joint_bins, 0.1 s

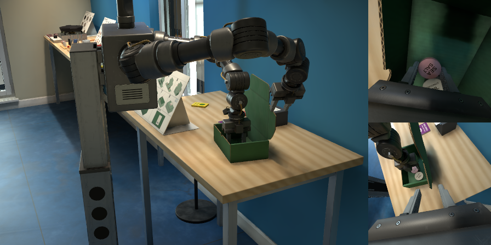R joints 111 38 -125 91 -37 37 -115, 580 -205 243, -3 57 -82, 100 1 -3, 44. L joints 85 -6 -115 81 -65 -1 89, 472 -20 21, 0 0 -100, 100 2 0, 52. Torso joints 847. Base. Camera -19 -1619 739, 16 93 -34, 98 -18 -3

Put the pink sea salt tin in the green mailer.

128 128 128 128 128 128 128 102 128 128 128 128 128 128 128 98 128 128 128 128
